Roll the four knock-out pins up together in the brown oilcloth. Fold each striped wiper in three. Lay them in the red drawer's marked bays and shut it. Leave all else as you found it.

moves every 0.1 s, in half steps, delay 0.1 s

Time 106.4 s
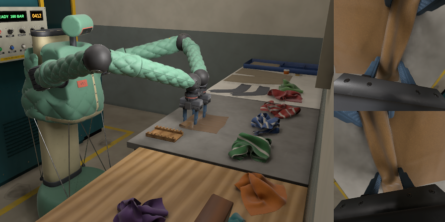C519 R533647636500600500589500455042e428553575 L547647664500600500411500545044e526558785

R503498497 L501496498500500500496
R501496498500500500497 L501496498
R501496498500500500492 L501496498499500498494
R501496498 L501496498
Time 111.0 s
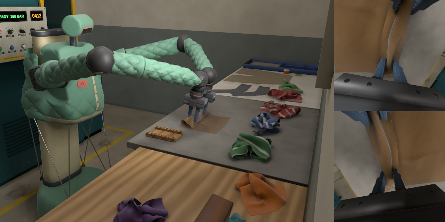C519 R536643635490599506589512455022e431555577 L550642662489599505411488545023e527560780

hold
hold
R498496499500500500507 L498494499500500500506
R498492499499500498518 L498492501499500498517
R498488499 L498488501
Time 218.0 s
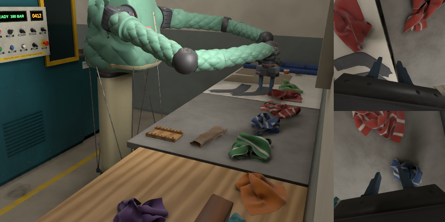C519 R633608659500600500570500429048e519559603 L653605743500600501423501437040e609535859

L487538410498466501500e536530412
L487536412499468498500e531532411
L487536412499468498500e529536405
L487536410499466498500e526536406
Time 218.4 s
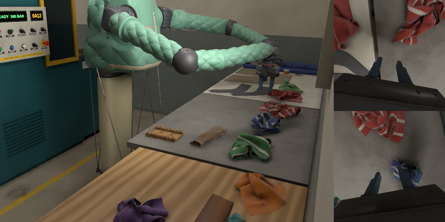C519 R633608659500600500570500429048e519559603 L650614725500600501440501420040e615540842

L487536412500466500500e522536408
L488534414498468501500e518536409
L490526432498474499500
L493516456499484498500
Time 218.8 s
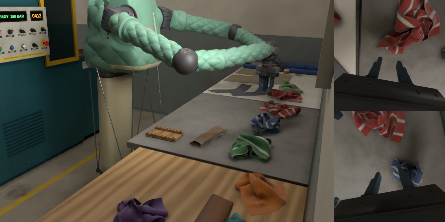C519 R633608659500600500570500429048e519559603 L649621708499600501458500409040e618545830

L494506479500492500500
L496500493
hold
hold
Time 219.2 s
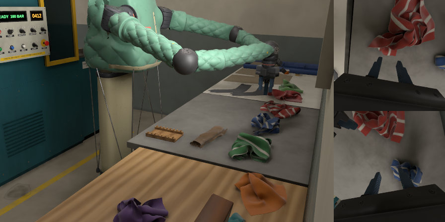C519 R633608659500600500570500429048e519559603 L648624703500600500465500406040e618547824

L494510495499498498495
L491528490499496498485
L486546483500494500500
L485554479500492500493
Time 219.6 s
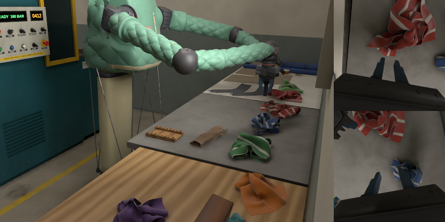C519 R633608659500600500570500429048e519559603 L647627702500600500467500406025e618549824

L483556480500492500500e498532461
L485552486
L491540490
L493532498500498500500
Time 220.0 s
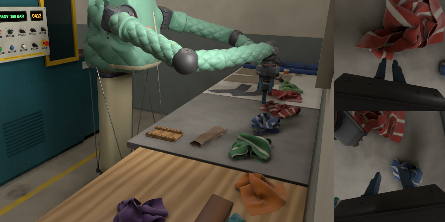C519 R633608659500600500570500429048e519559603 L645638698500600500471500404018e618554819

L498524499
L498522501
L498516499
L498512501
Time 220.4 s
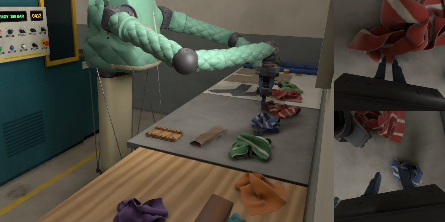C519 R633608659500600500570500429048e519559603 L644646698500600500472500404018e617558818

hold
hold
hold
hold
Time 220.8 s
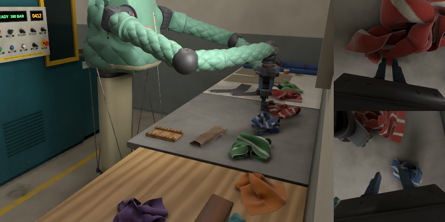C519 R633608659500600500570500429048e519559603 L644647698500600500472500404018e617558817

hold
L498498499
L498502499
L496504499
L496502501
hold
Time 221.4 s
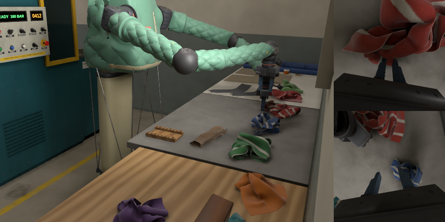C519 R633608659500600500570500429048e519559603 L644647698500600500472500404018e617559817

L498502499
hold
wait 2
L496502501500500500495
hold
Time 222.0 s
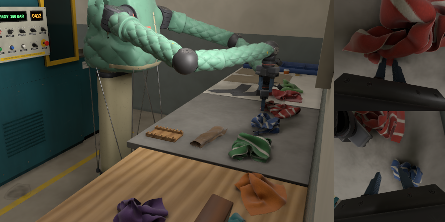C519 R633608659500600500570500429048e519559603 L644647698500600500472500404018e617559817

hold
hold
L498502499500500500497
L498502499500500500497
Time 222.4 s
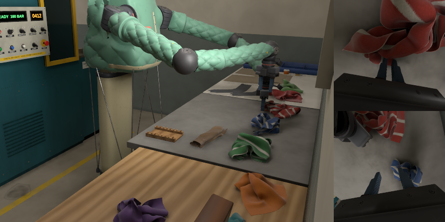C519 R633608659500600500570500429048e519559603 L644647698500600500472500404011e617559817

hold
hold
L496502501500500500497
hold
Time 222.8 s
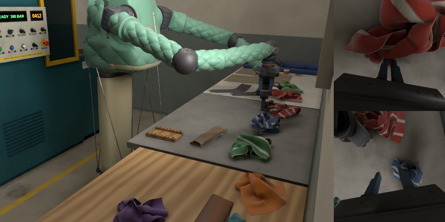C519 R633608659500600500570500429048e519559603 L645647698500600500472500404006e617559817

L496500499
hold
L496502499500500500495
hold
hold
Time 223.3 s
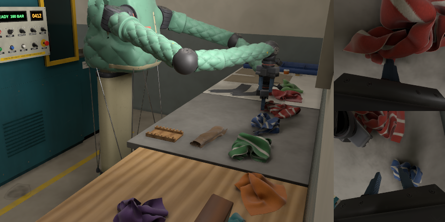C519 R633608659500600500570500429048e519559603 L644647698500600500472500404000e617559817

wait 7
L498490501
L496480501
L498480499
hold
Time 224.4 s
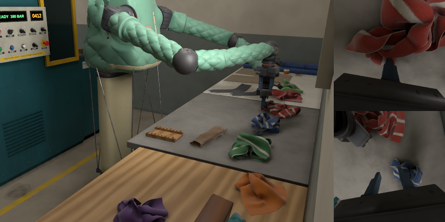C519 R633608659500600500570500429048e519559603 L644646698500600500472500404000e617558818

hold
L496498501
hold
hold
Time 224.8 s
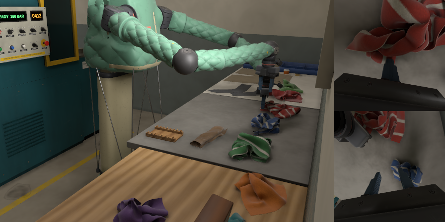C519 R633608659500600500570500429048e519559603 L644645698500600500472500404000e617558818

hold
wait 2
L499496502500500500510
L499496504500502500519
L499494504
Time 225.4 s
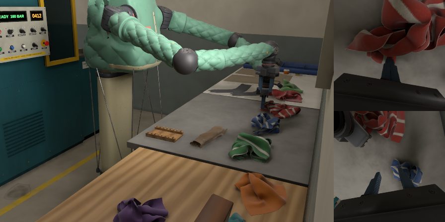C519 R633608659500600500570500429048e519559603 L645645698500600500472500404019e617558818

L499494504500500500506
L499496504
L499502504
L496506501
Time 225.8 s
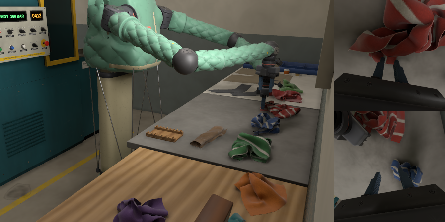C519 R633608659500600500570500429048e519559603 L645645699500600500472500404025e617558819

L498508501
L498506499
L498504499
hold
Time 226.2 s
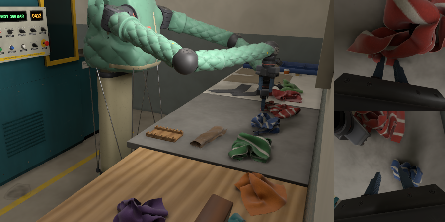C519 R633608659500600500570500429048e519559603 L645647699500600500472500404025e616559819

hold
hold
hold
L498500501
hold
L496502501
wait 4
L498502499500500500495
hold
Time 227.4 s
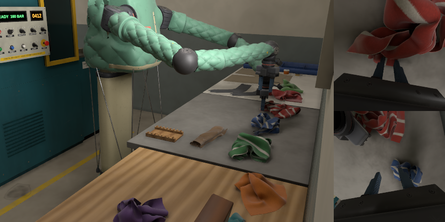C519 R633608659500600500570500429048e519559603 L645647699500600500472500404025e616559819

hold
L496500501
L496500501500500500496
hold
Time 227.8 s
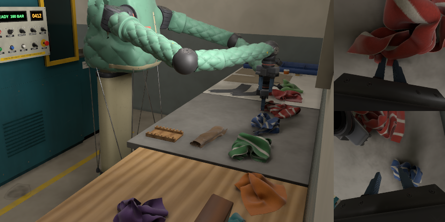C519 R633608659500600500570500429048e519559603 L645647699500600500472500404016e616559819

L498502499
hold
L496502499498500501496
hold
